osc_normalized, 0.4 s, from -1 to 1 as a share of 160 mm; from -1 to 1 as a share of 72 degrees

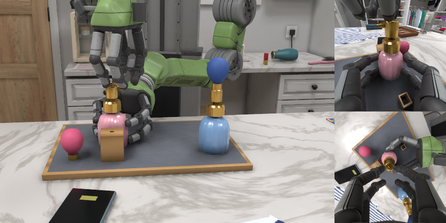R 563 22 147, -2 1 -100, -95 30 2, 22, tips 18 -19 147, 18 19 146, -18 18 147, -18 -18 146. L 550 4 45, 96 -11 -26, -11 -99 0, 49, tips 18 33 146, 18 -32 146, -18 -32 146, -18 33 146. Base. Camera 1190 195 297, -94 -13 -31, -14 99 1

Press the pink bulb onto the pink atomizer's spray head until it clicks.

[0.225, -0.211, 0.088, 0.003, -0.012, 0.083, 0.44, 0.000, -0.018, 0.001, 0.000, 0.017, 0.001, 0.000, 0.017, 0.000, 0.000, -0.017, 0.000, 0.000, 0.000, 0.000, 0.000, 0.000, 0.000, 0.45, 0.000, 0.000, 0.000, 0.000, 0.000, 0.000, 0.000, 0.000, 0.000, 0.000, 0.000, 0.000, 0.000, 0.000, 0.000]
